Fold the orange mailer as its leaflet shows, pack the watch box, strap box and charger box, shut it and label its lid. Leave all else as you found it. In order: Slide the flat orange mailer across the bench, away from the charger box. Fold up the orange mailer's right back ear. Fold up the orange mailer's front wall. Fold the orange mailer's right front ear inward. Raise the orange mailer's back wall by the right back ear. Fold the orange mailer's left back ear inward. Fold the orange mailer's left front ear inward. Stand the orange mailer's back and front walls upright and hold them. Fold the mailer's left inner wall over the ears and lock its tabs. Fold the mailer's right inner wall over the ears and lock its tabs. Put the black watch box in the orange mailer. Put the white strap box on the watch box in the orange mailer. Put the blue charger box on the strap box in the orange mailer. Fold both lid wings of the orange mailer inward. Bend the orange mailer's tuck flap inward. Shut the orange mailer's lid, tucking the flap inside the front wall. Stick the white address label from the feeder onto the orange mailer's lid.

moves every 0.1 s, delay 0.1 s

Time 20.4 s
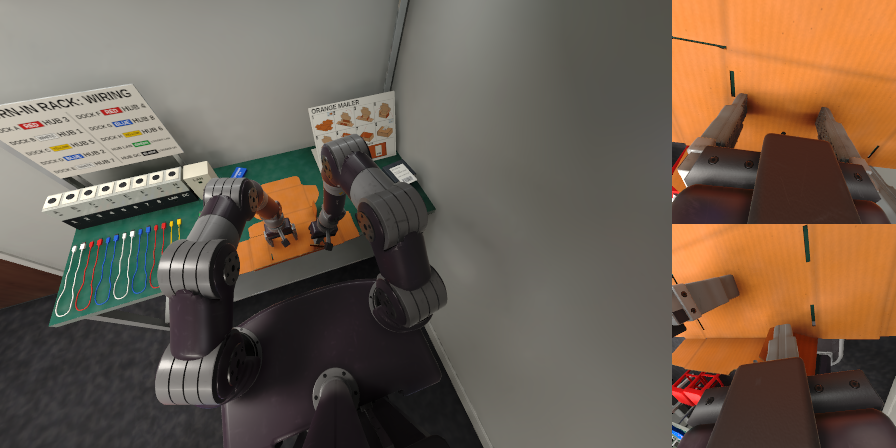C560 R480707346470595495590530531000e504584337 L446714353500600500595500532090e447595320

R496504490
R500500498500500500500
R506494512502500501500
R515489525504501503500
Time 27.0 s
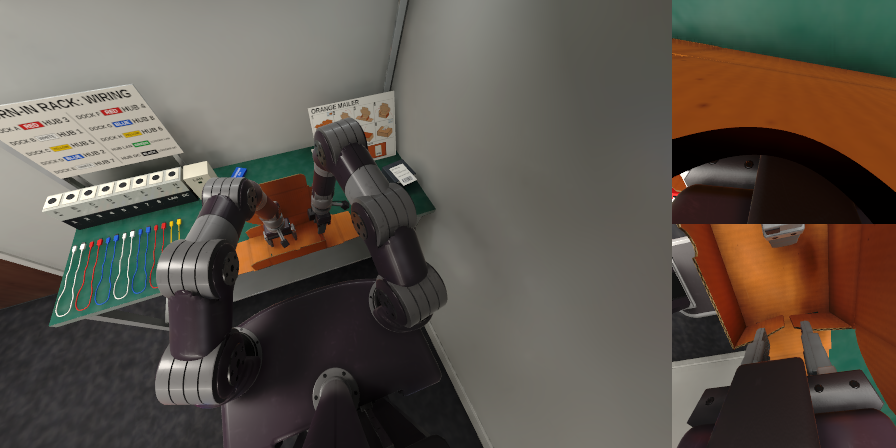C560 R484698360489599497466499594042e503576339 L444712350503600504595495532061e442590317

L466481487513498488500
L462484488513498486479
L455490489514498483500
L445496490516497480478
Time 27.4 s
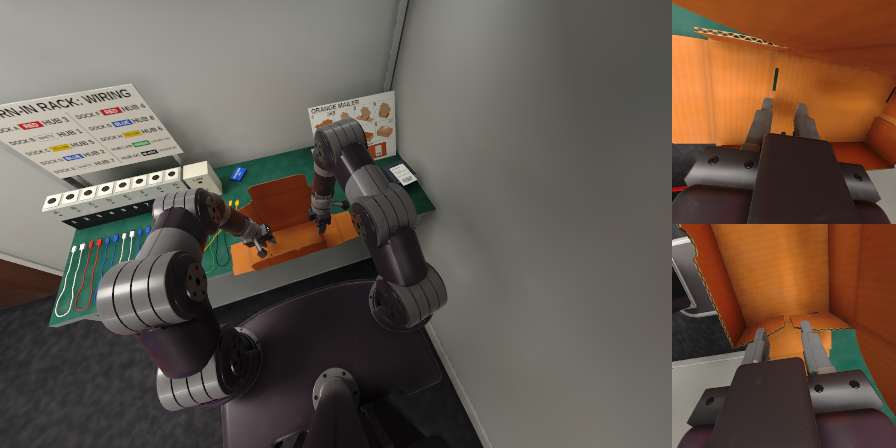C560 R484698361489599498466498594042e503576339 L430704346521595524590472533023e425590299

L439499493518496478500
L441499499517496478500
L459500508511498485500
L480503516505500492500
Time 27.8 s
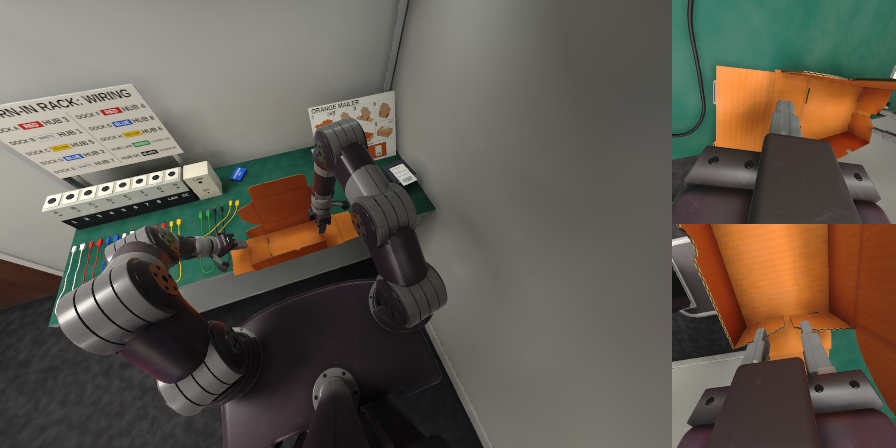C560 R484698361489599498466498594042e503576339 L406703345546575547574438526000e405604289

L490504521501501495500
L491504521500501496500e489516515
L491503522500501497500e483507523
Re499506502 L500503527500501498500e490505525
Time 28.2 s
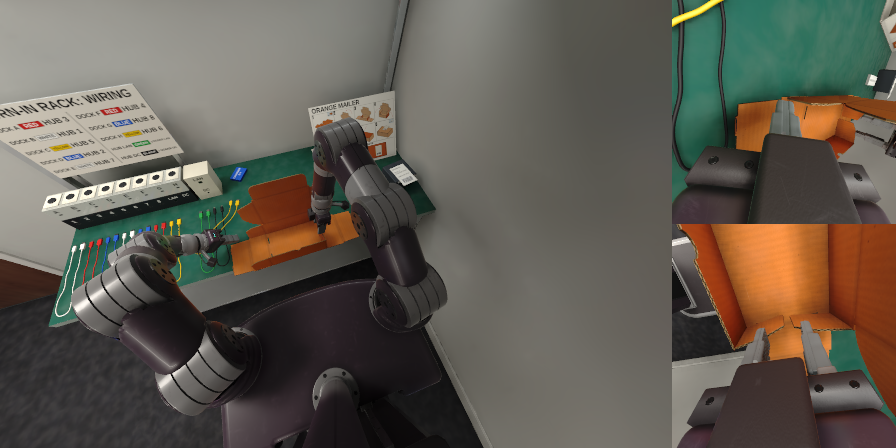C560 R484697361489599498466498594042e503575339 L401704353553570548569432523000e399610296

Re498505503 L512502533e505507522
L526502526
L535502513
L528501491502501502500
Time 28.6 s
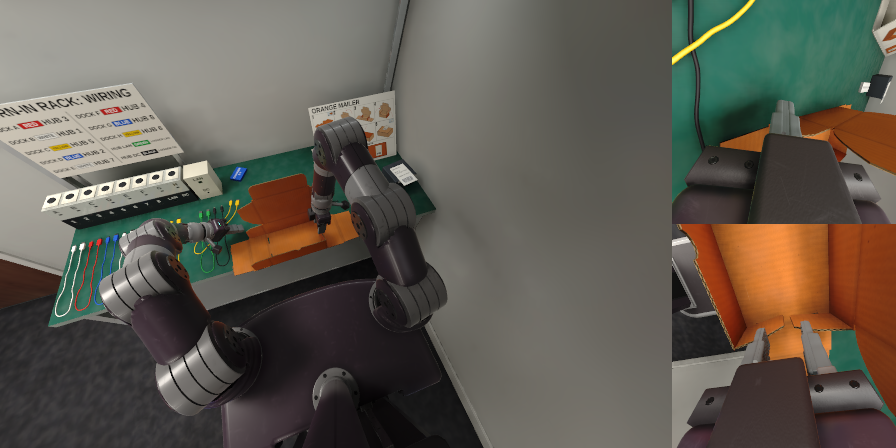C560 R484698360489599498466499594042e503576339 L407706364554569547569431522000e403611303

L516501472504504505500
L511501465506507508500
L515501468507509510500
L523501476509508515500
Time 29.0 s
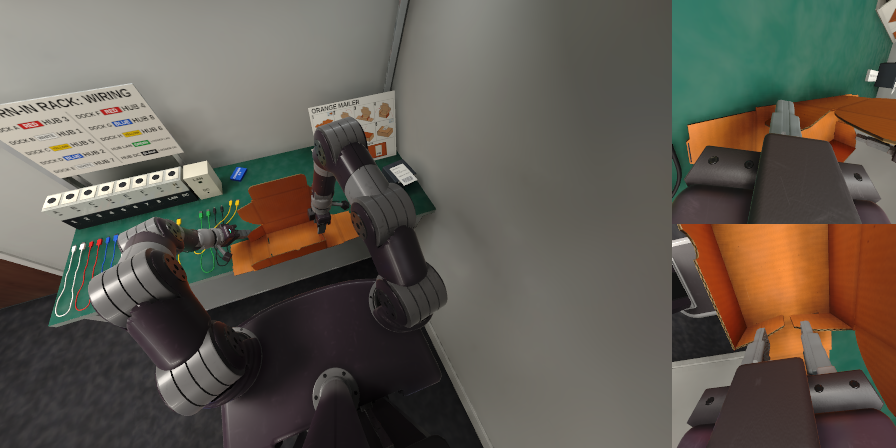C560 R484698361489599498466499594042e503576339 L415706354551570549576436513000e407604298

L531500482511507520500
L533500489510506523500
L531500496508504524500
L529500504505502523500e544492491
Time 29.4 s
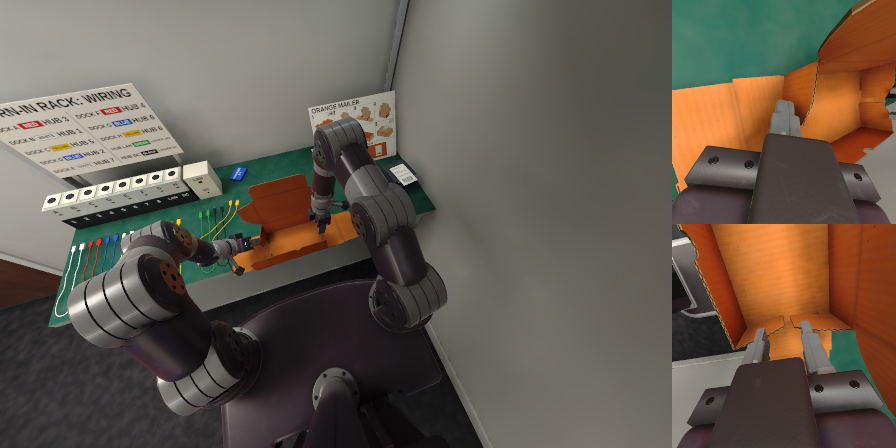C560 R484698361489599497466499594042e503576340 L427706348533576556592461498000e423598292

L526500509503501522500e542494497
L522500515501500517500e533498502
L519500519500500511500e524500508
L513499521500500506500
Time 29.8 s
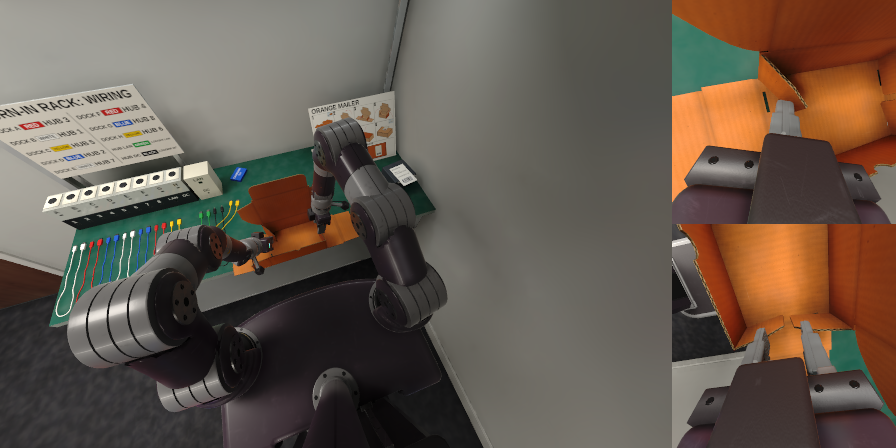C560 R484698361489599498466498594042e503576340 L437706353511581558599489496000e437596293

L508499518500500505500
L504499511
hold
L498487495497498497500
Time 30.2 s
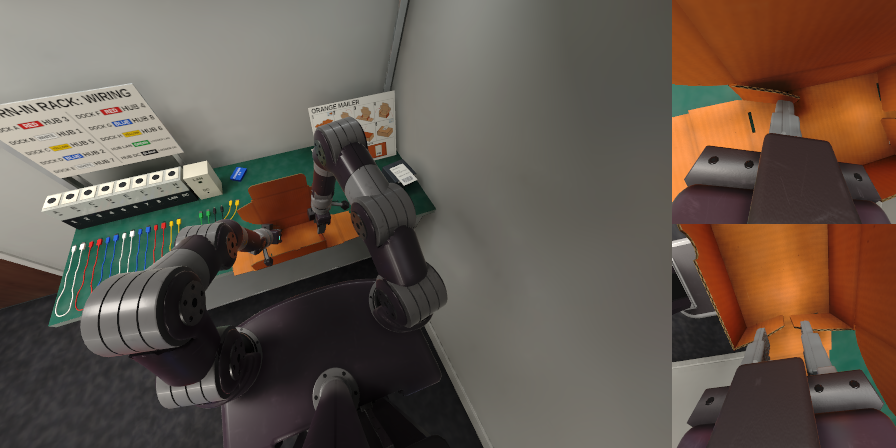C560 R484698361489599498466498594042e503576339 L440706359506581558600496496000e441597294

L497472485493496493500
L493467467491492488500
L488471449490489486500
L485481436490489485500
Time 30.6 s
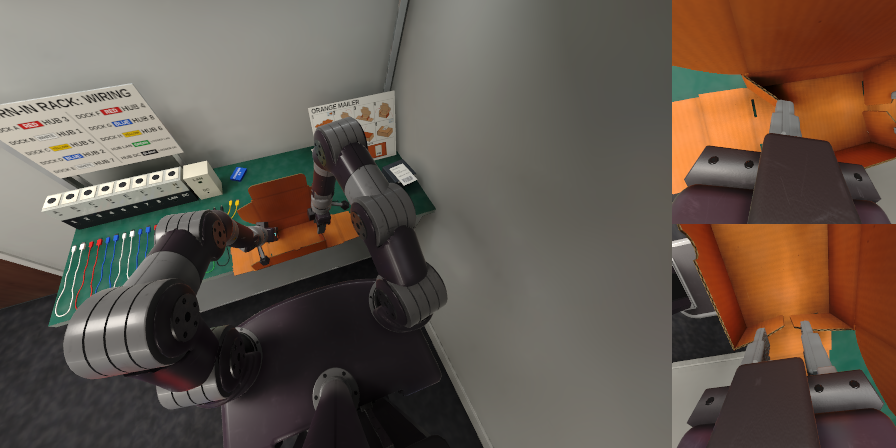C560 R484698361489599497467499594042e503576339 L438695349512585551598484505000e436579291

L483491432491489486500
Re498505500 L482496431491489487500e469482482
Re499505499 L483498432492489487500e465487482
L490514453494492491500
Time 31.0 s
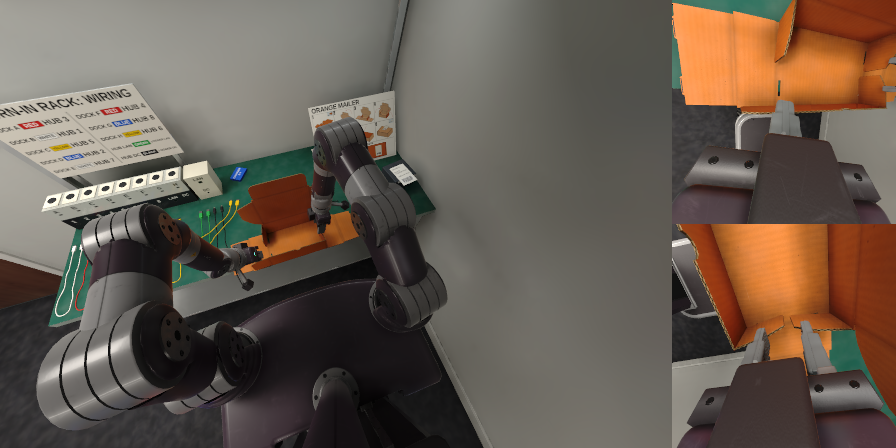C560 R484698361489599498467498594042e503577339 L431691320521588543591467524000e423571283

L499535478
L502539501
L499531514
L493517522498500500500
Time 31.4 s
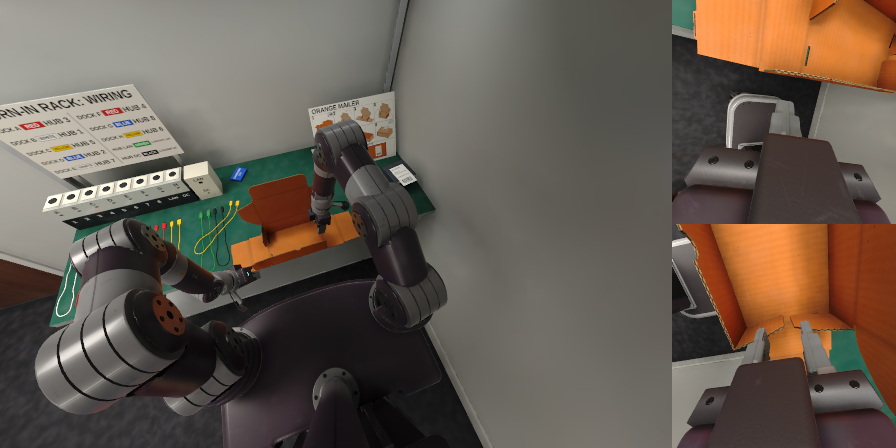C560 R484698361489599498466498594042e503577339 L430703313524588541588462530000e419585286

L487506526497501500500
L488501529495502500500
L493501530494502501500
L502502531494502501500
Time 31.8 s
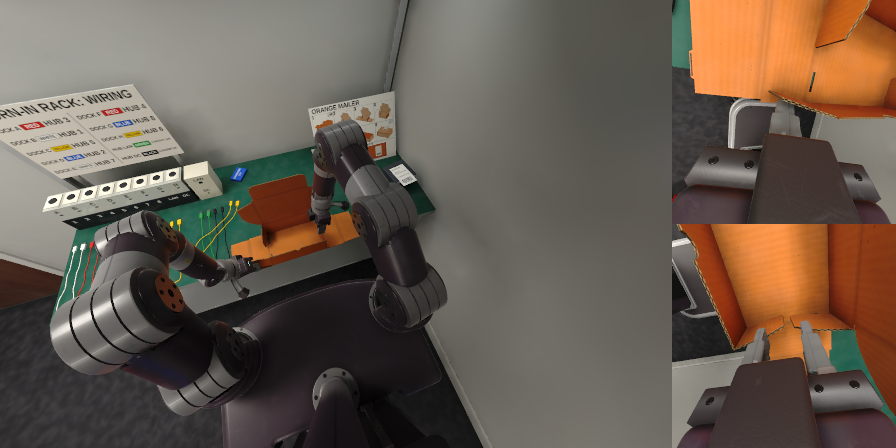C560 R484698361489599498466498594042e503577339 L426707325525590535588464530000e417586296

L511501530494502500500
L518501525494502500500
L521501519495502500500
L524502515495501499500
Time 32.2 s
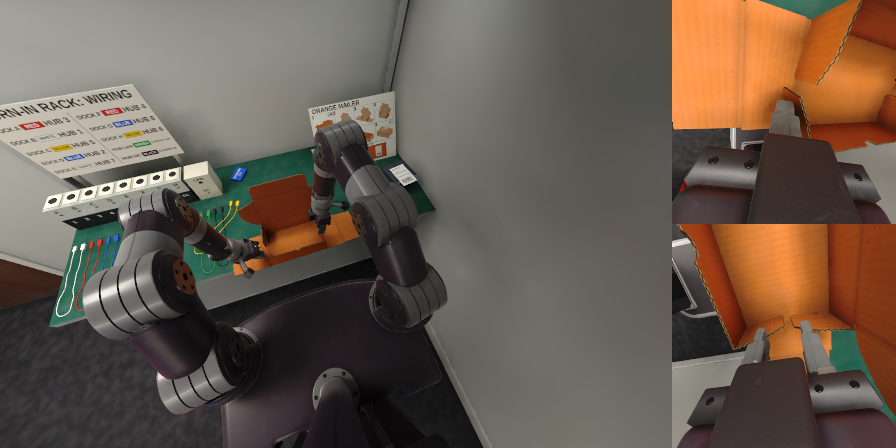C560 R484699361489599498467499594042e503577339 L431707336525593525589468531000e423586307

L528504511495502499500
L530505504496502499500
L532506498496502499500
L529505493496501498500
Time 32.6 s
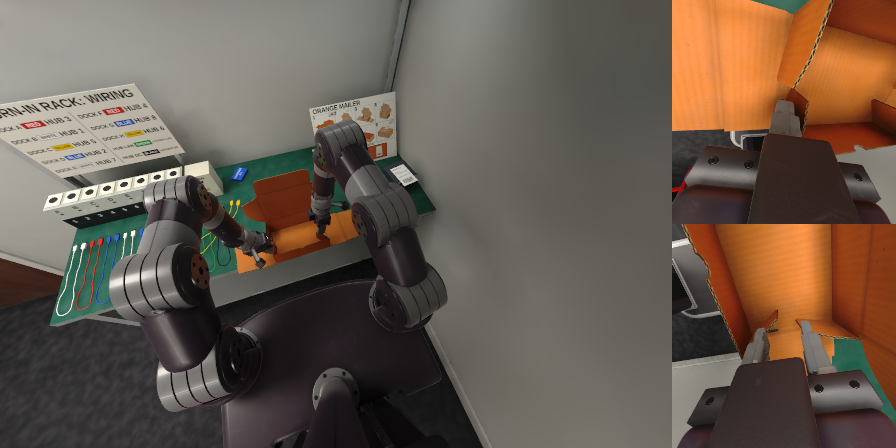C560 R484699361489599497466499594042e504577340 L441708339525595518590470531000e432586313

L523505490497501498500
L516503492498501498500
L510503495499500498500
hold
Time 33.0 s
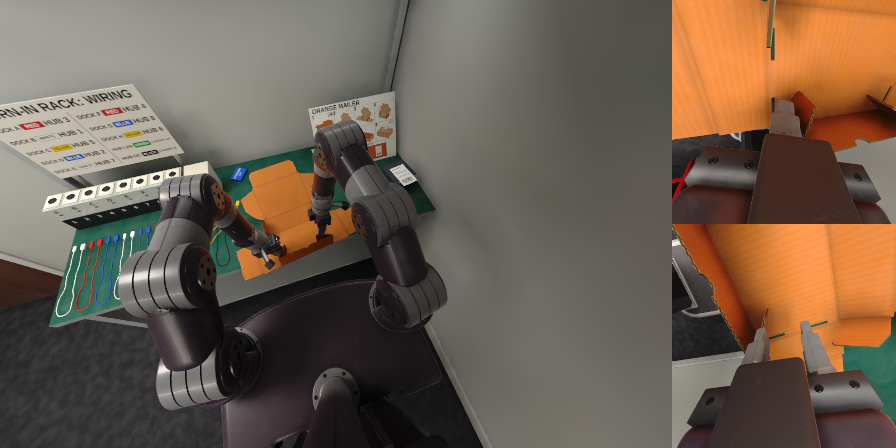C560 R484699360489599497467499594041e503578339 L448709336526596513591471531000e435586313

hold
hold
hold
hold
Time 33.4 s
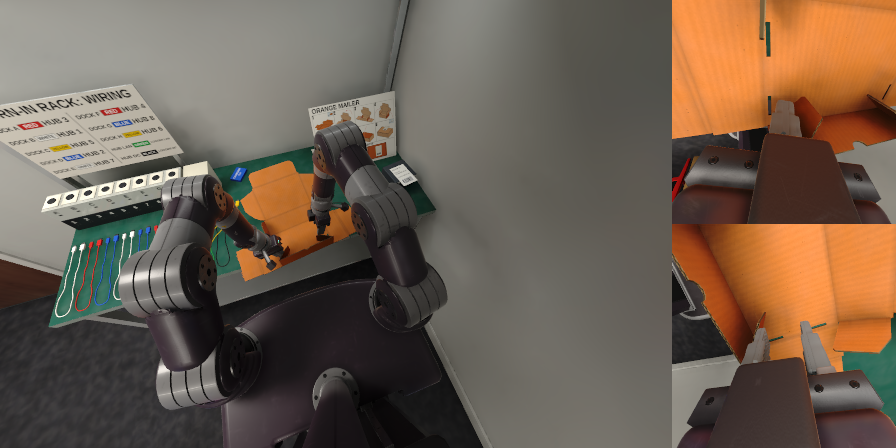C560 R484700360488599498467498594041e503578339 L448709335527595514590470531000e435586312

hold
L501501498
hold
hold
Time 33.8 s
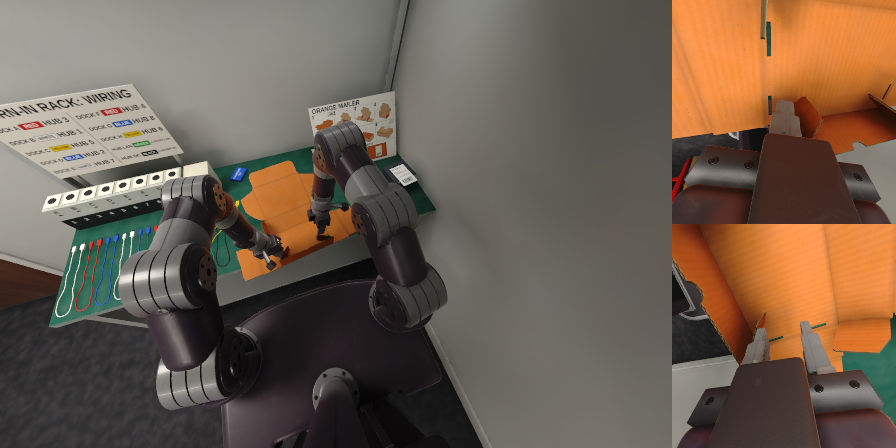C560 R483700360488599498467498594042e503578338 L448710335527595514590470531000e435586312

L500499499
hold
R500491499
R500480499500500500517
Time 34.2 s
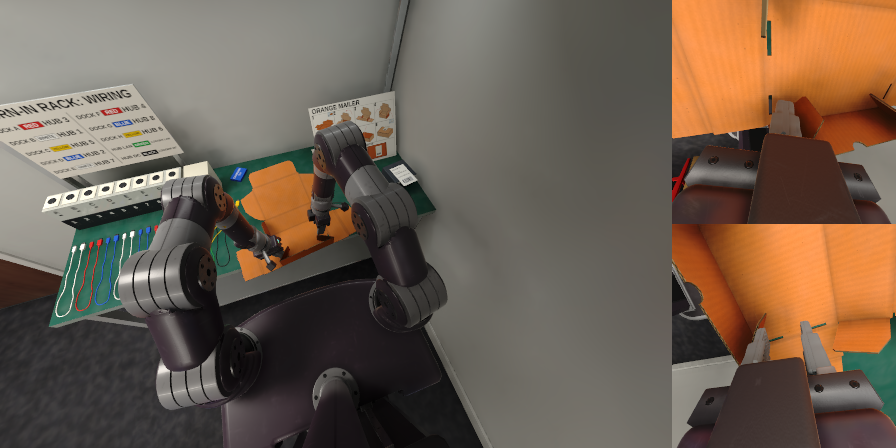C560 R484700360488599498467498594042e504576338 L448709335527595514590470531000e435586312

R493481504500495497500 L497496498502497500500
R483492512501488494500 L492492496505492500500
R482508513501488494500 L488489495506489500500e495492481
R489523509500494496500e492514502 L487489495506489501500e495492481
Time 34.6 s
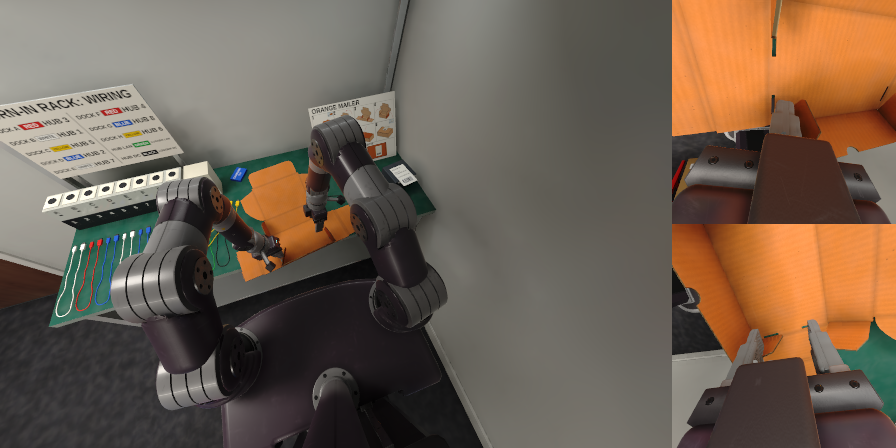C560 R479694364493600498457499590059e499576337 L445707334526595520588468536000e433584307

R496532504 L491492496505492501500
R499535501
R500531499501500501500 L501499498500499500500
R500523499 L501500499
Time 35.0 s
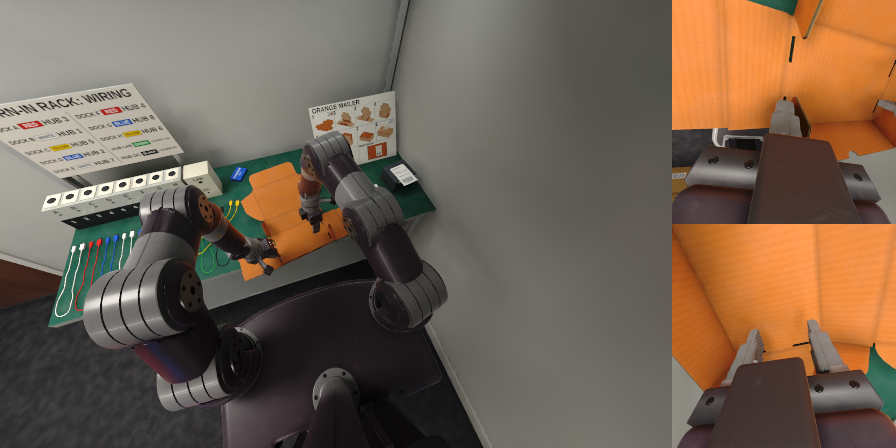C560 R477707365496600497454501589059e496589341 L442704333523593527584467543000e433582302

R500516499
R501511499
R501508500
R501508500
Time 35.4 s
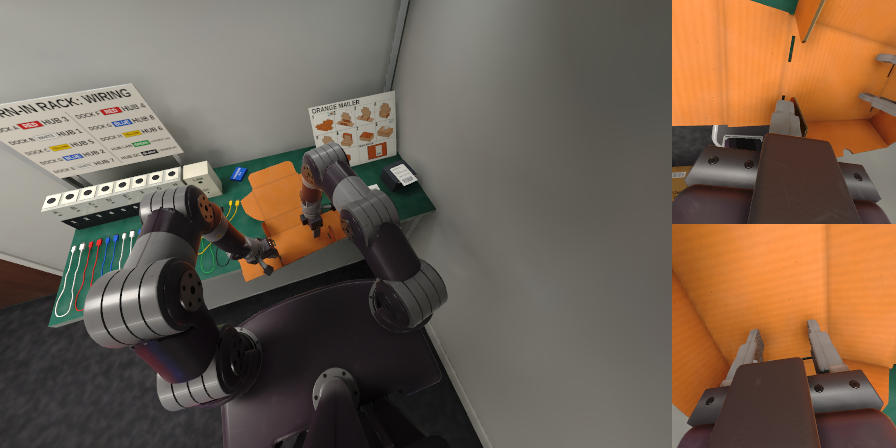C560 R477714365496600498454500589059e496593342 L442704333523594527584467543000e433582303

R501509500
hold
hold
hold
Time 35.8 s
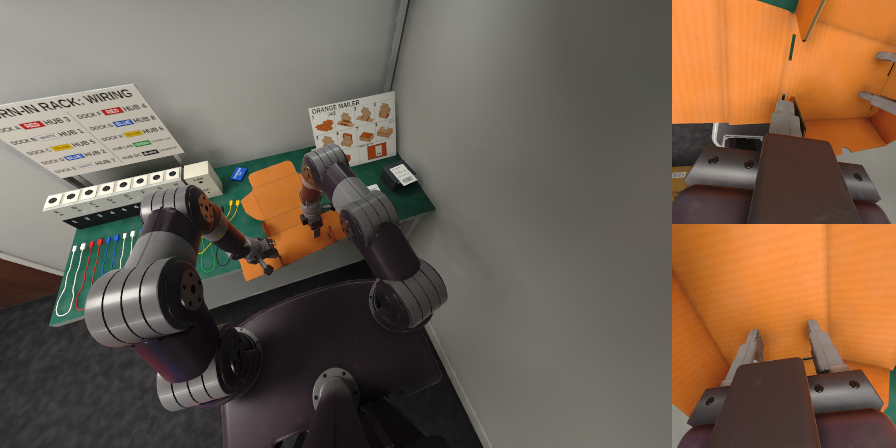C560 R477714366496600498454500589059e496594343 L442704334523593527584467543000e433583304

hold
hold
L501499502
L501498504
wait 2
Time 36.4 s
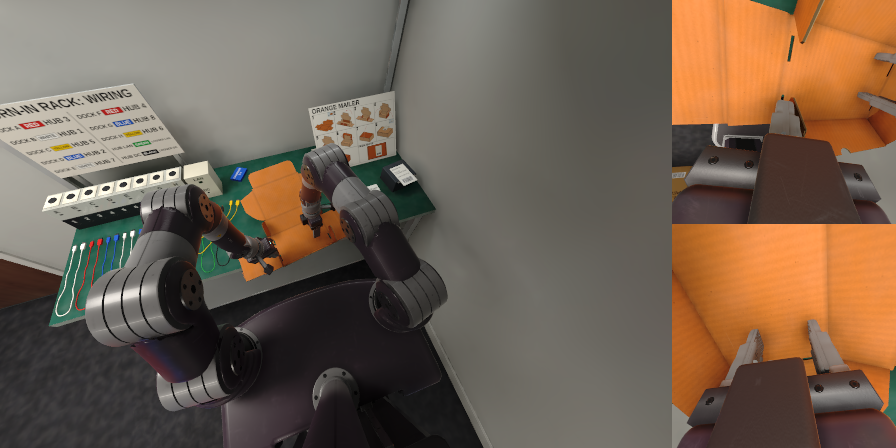C560 R477714366496600498454500589059e496594343 L442704335523593527584467543000e433582304

L503500500
L512499500498500499500
L523499500496500499500
L528503501495501499500
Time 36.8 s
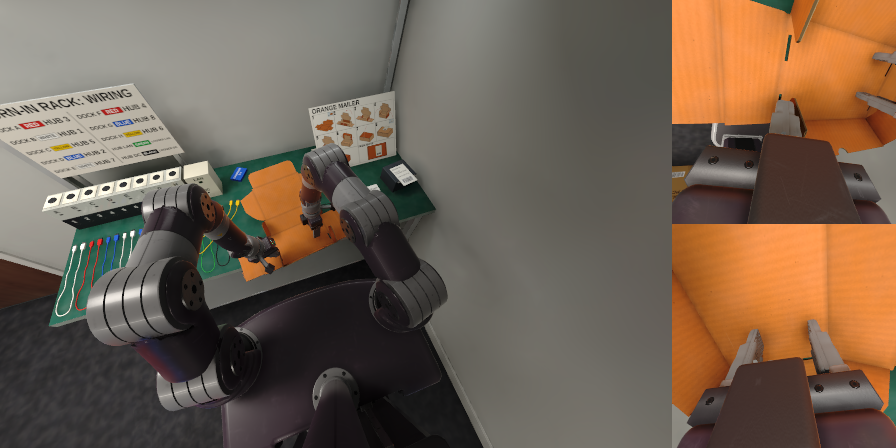C560 R477714366496600498454500589059e496594343 L446704335523594526584467544000e436582306

L528507502495502499500
L525510499495502499500
L521510496496501499500
L513507496
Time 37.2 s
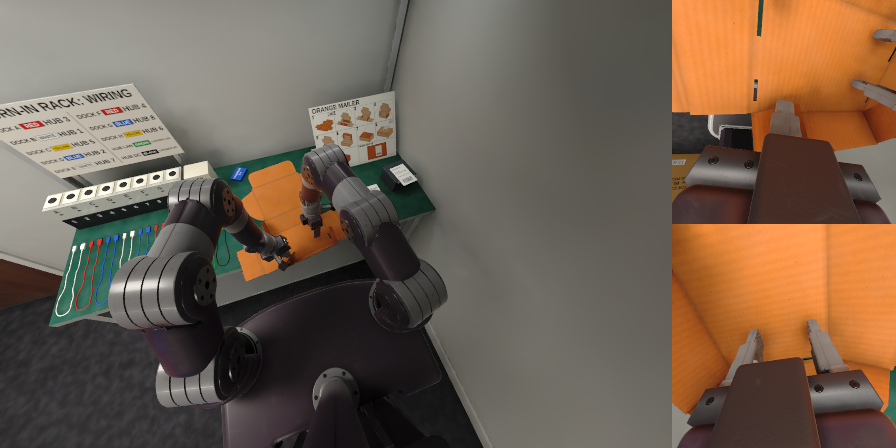C560 R477714366496600498454500589059e496594342 L456707334525595518585470544000e444584310

L502501499
L487494505502500500500
L473488507504499500500
L462486501505498501500
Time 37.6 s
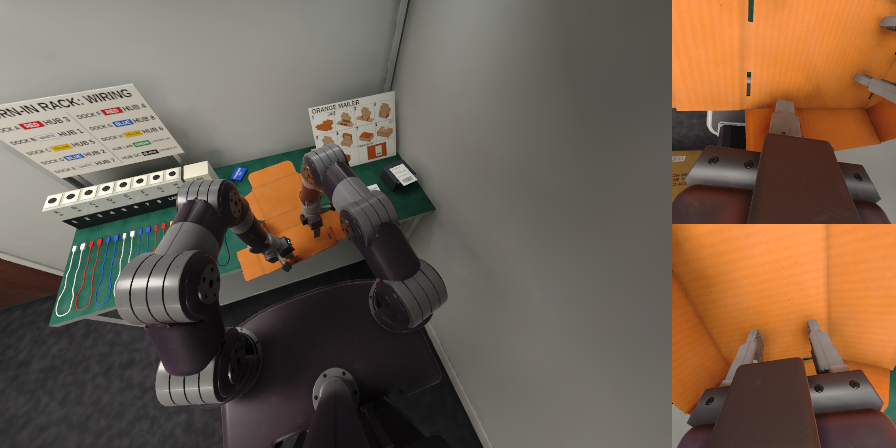C560 R476714366496600498454500589059e495594343 L454706335525595519584469544000e440583309

R501507499 L458485493505498503510
R501499499 L469478497499499506500
R501489499 L482471504493500508500
R501480500 L493471508491501508520
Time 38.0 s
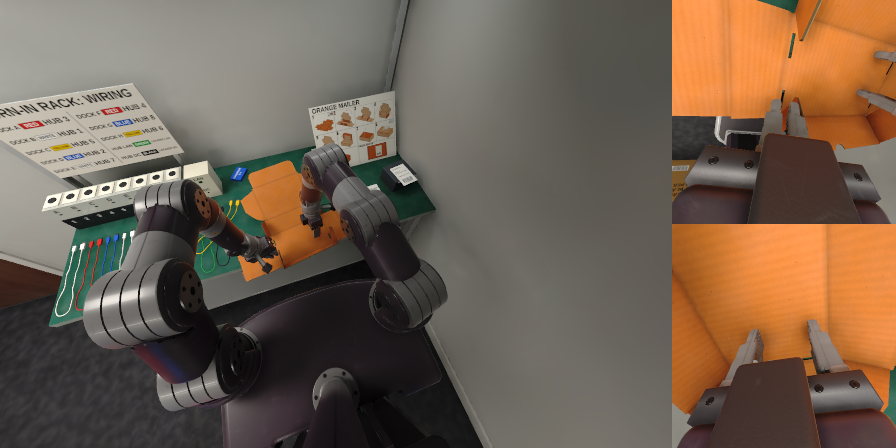C560 R477713366496600498454500589059e496592342 L440698334520596522585472545010e434573305

R501476500 L502479508493501507500
R501477498 L508487508495500506500
R501478498 L510490508495500505500
R500479499 L511491508496501504500
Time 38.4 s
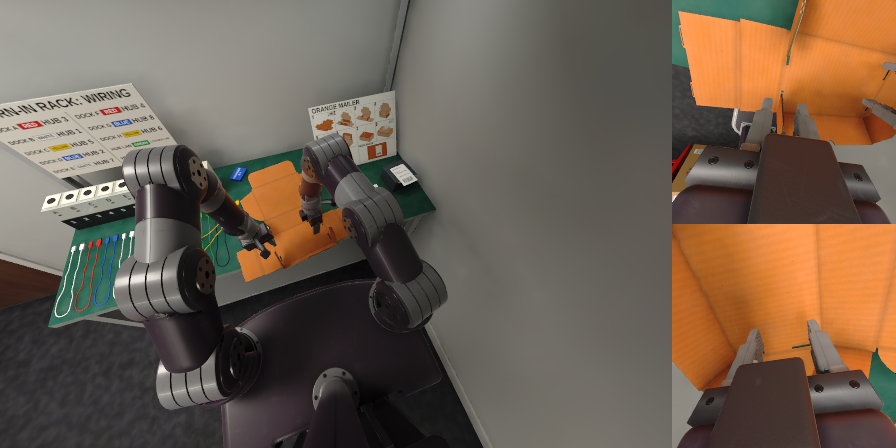C560 R477704365495600498454500589059e497583339 L440690337511599512587485546030e438565312

R501478503499500500515 L513493511496501504520
R505474514497500500500 L522497518494500505500
R510472527495500501522 L529504524493500506515
R514477539493499501500 L527520522495500505500
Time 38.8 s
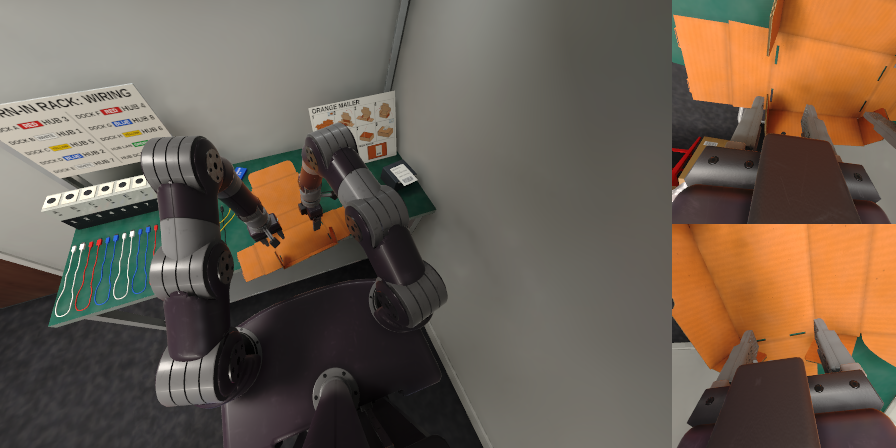C560 R478693370495600496454502589087e502577340 L448688344504600504589494546063e448567315

R515485542493499501500 L519535516497500503510
R510492528495500501500 L511546509
L504547503
L501536499
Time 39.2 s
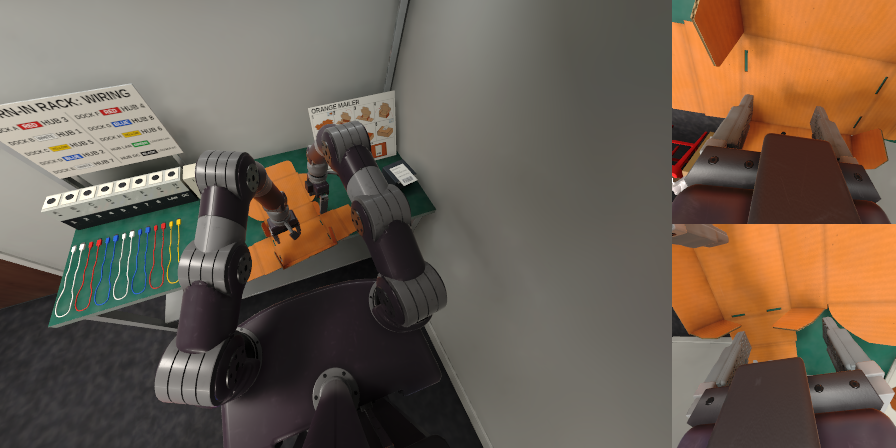C560 R482688383493599487454509588094e507582344 L455704349500600498589501546075e453584321

L500523497
L500514498
L500511499
R500500500 L500508500
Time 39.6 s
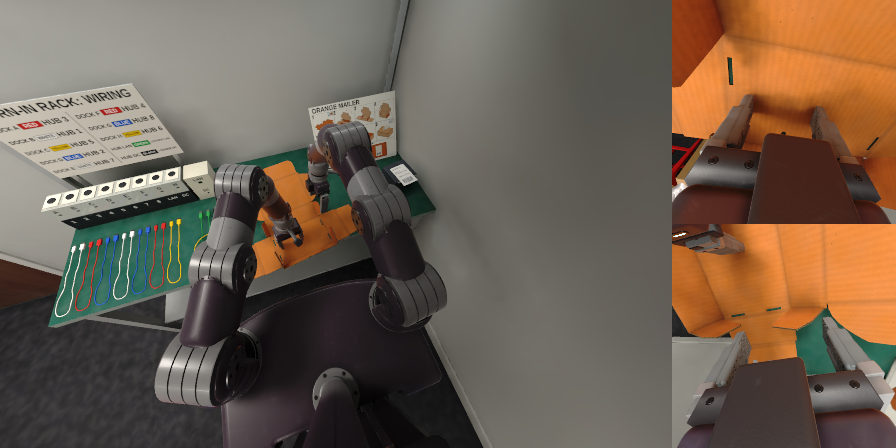C560 R482688383493599487454508588094e507582345 L455713350500600499589500546075e453591324

L500508499
L500509499
hold
hold
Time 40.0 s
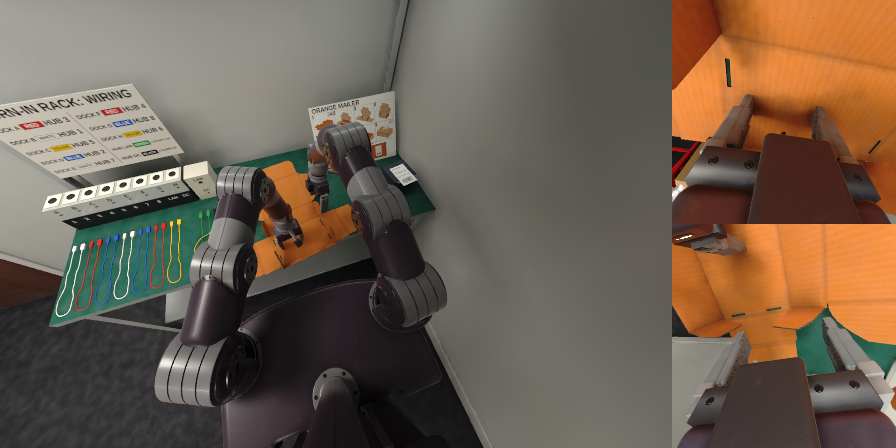C560 R482688384493599487454508588094e507583346 L455714351500600500589500546075e453592325

hold
hold
R500500501
hold
hold
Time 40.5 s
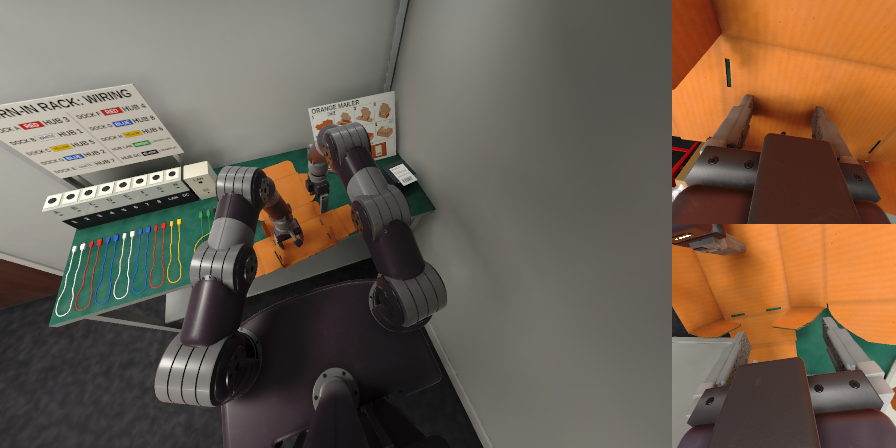C560 R482688384493599487454508588094e507583346 L455714351500600499589500546075e453592325

hold
R500516500
R501529497
R506519487496500498500
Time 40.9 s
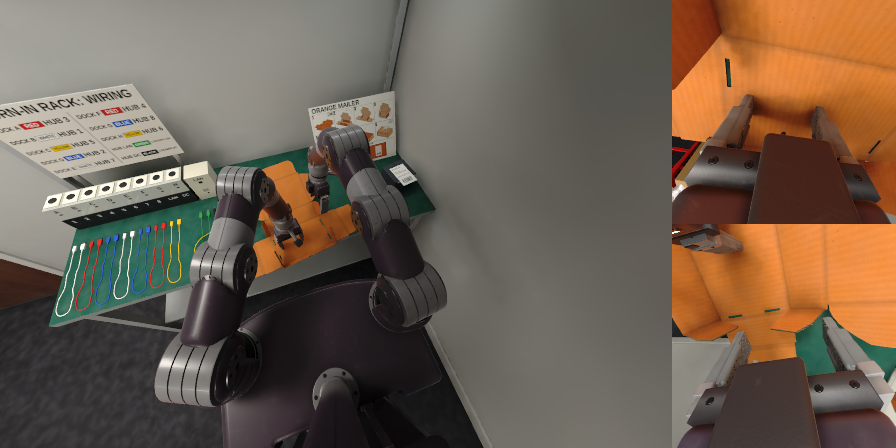C560 R482695383493599487454509588094e506588347 L455714351500600499589500546075e453592325

R512498477493500496500
R514491473493500496500
R513495473493500496500
R512499476494500497500
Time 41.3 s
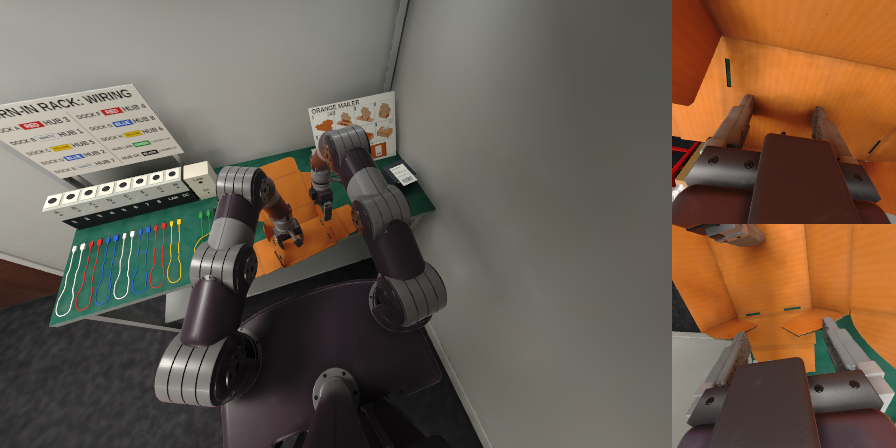C560 R487693374498598479454518587094e507583346 L455714351500600499589500546075e453592325

R511502478496500498500
R511504480
R509506483
R506508489504500502500
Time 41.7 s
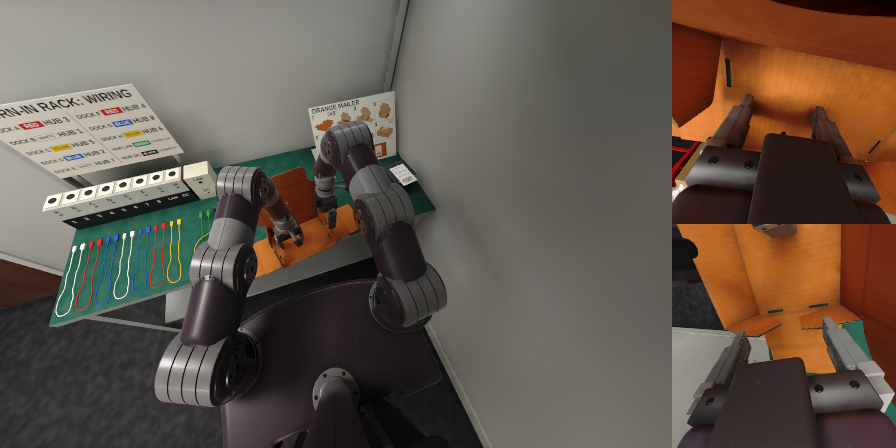C560 R492694366499597476455521587094e508580345 L455714351500600499589500546075e453592325

R502508497509500505500
R497505507512500507500
R493502513512500506500
R495504510508500503500
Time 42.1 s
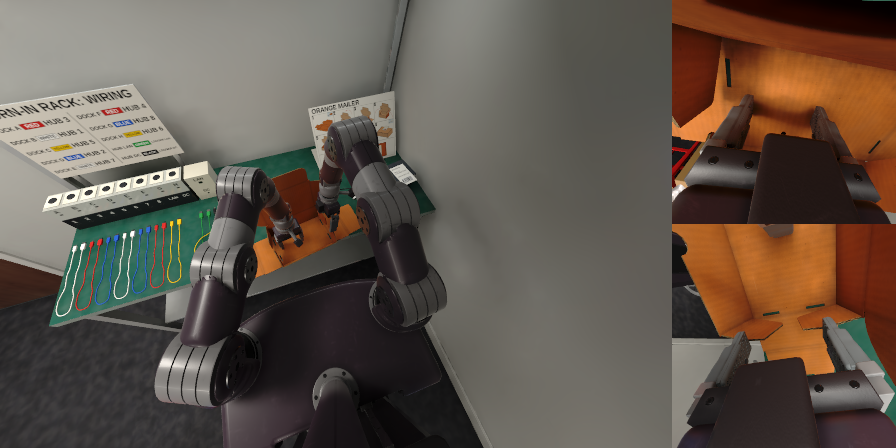C560 R491695368491599492454503589094e509577343 L455714351500600499589500546075e453592325

R498506503503500501486
R500508500
R500508500500499501485
R500510499501500501500
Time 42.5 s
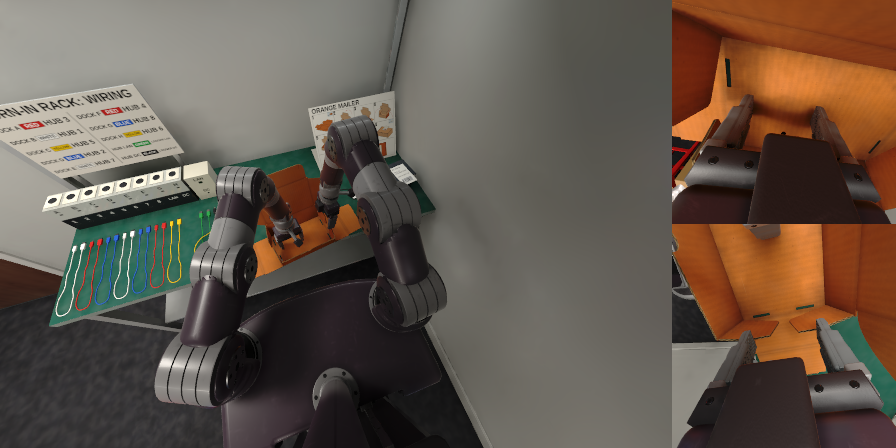C560 R491697369489599495453500588063e509577343 L455714351500600499589500546075e453592325

R499509499502500501487
R495511497504500503500
R493508497506500503488
R493508495504500501500
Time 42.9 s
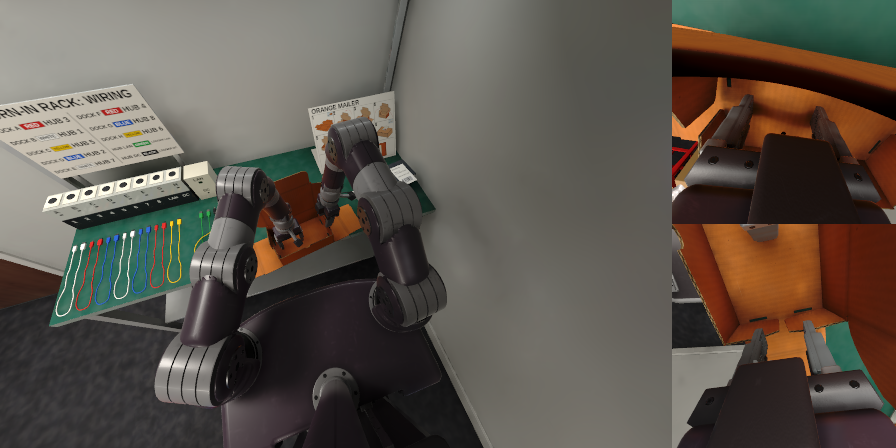C560 R490698368486599501454492588038e509577343 L454714351500600500589500546075e452592325

R490506497
R491506497500500501500
hold
hold
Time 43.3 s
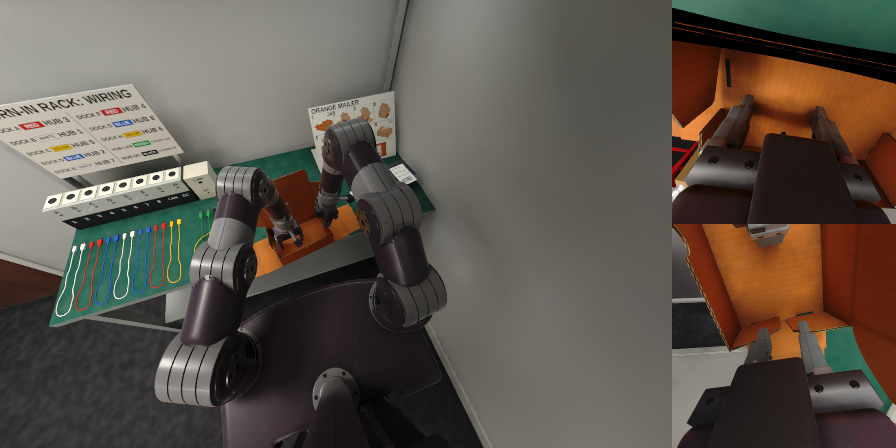C560 R488698367486599503453491588037e507577342 L454714351500600500589500546075e452592325

R495506500
R495506500499501501500
R498505499495501499500
R501504499491501496500
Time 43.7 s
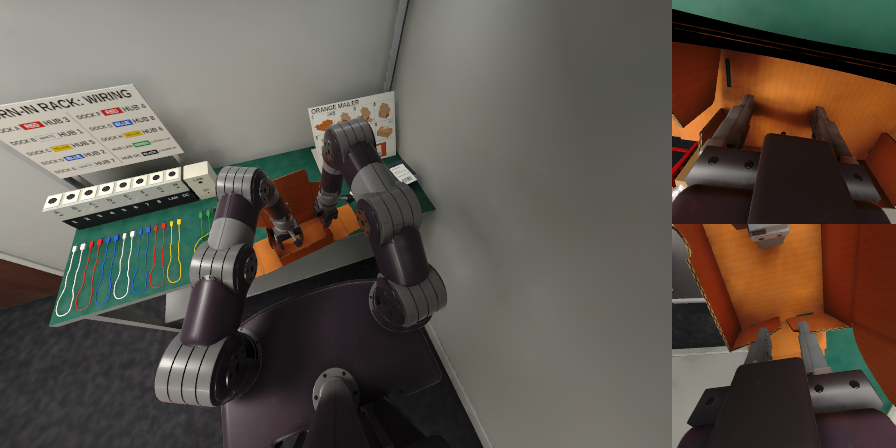C560 R488698367487599500453494588036e507577342 L454714351500600500589500546075e453592325

R502505498489501495500
R502504498489501495500
R501504499493500497500
hold
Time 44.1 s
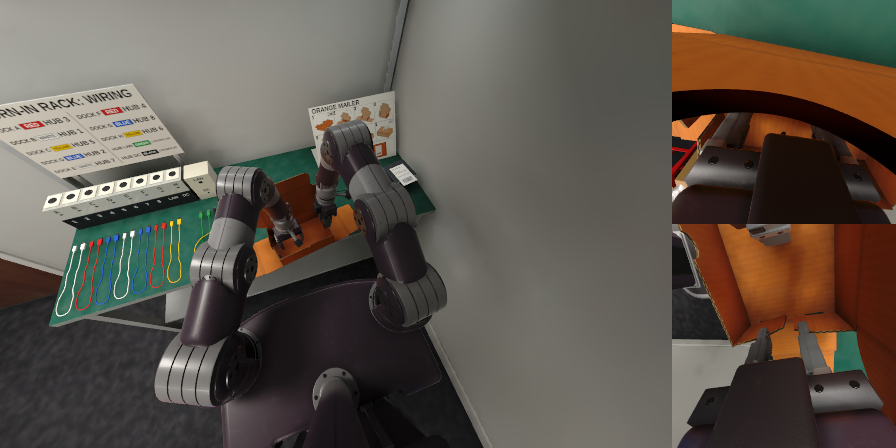C560 R489698366494599486454509588035e507580344 L455714351500600499589500546075e453592325

R500504500500500499503
hold
hold
hold
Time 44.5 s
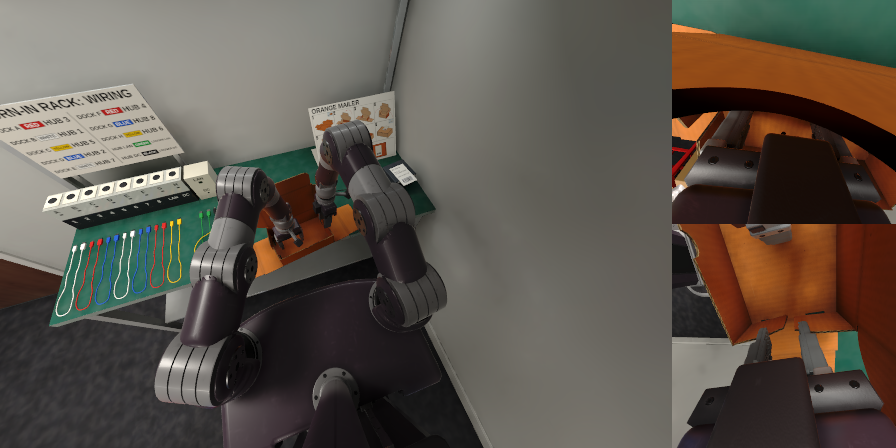C560 R489698366494599486454509588037e507580344 L455714351500600500589500546075e453592325

hold
L500493499502500499488
L501476498504499498467
L502454499506499497500
L502444496507500496480
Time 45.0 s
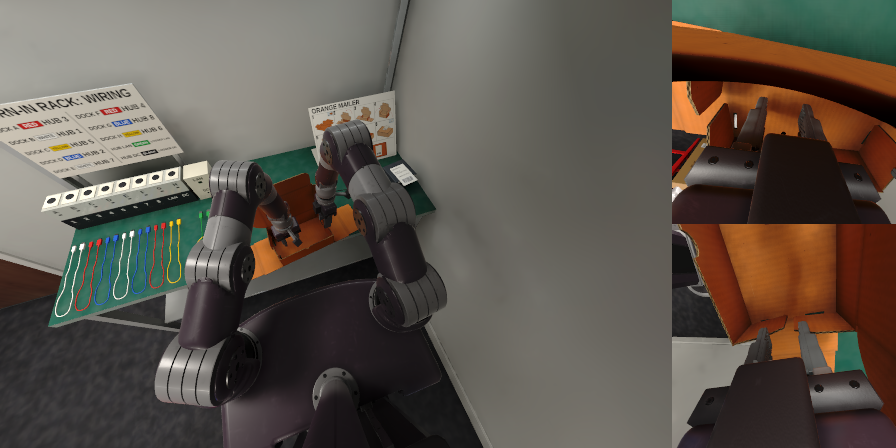C560 R490698366494599486454510588037e507580343 L455704350502600505588496547042e453581321

L497457493506500495500
L492479489504500495500
L489490488503500495500
L488491488504500495500
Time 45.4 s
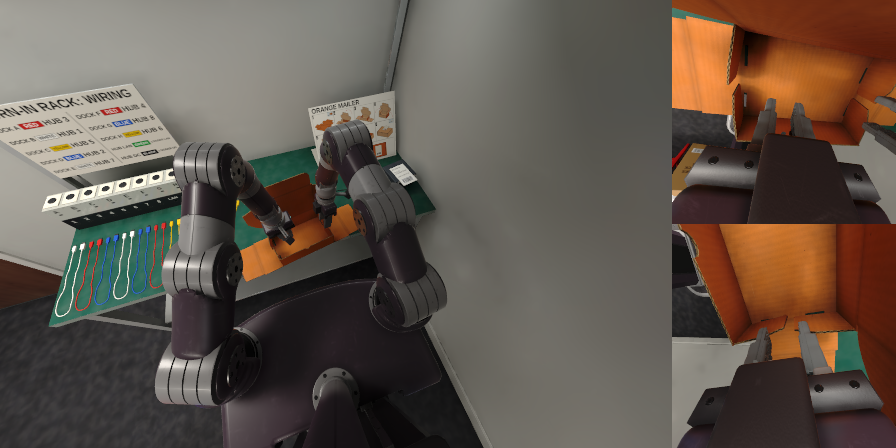C560 R489698366494599486454510588037e507580344 L453691347509599513588486546022e448569316

L489491487504500494500
L487493483504500494487
L481498478505500492500
L476502474506500490500
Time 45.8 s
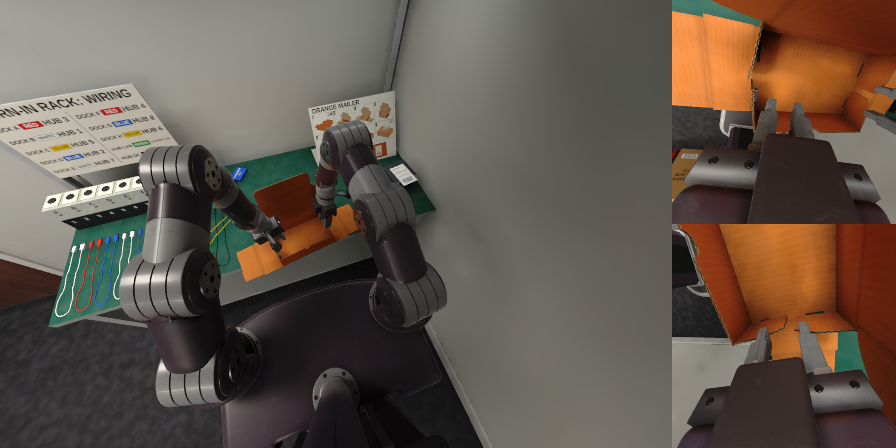C560 R489698366494599486454510588037e507580344 L446688340519596520585474545008e438566307

L472504470506500489492
L466509465506500489500
L460514460507500489500
L457520459507499490500
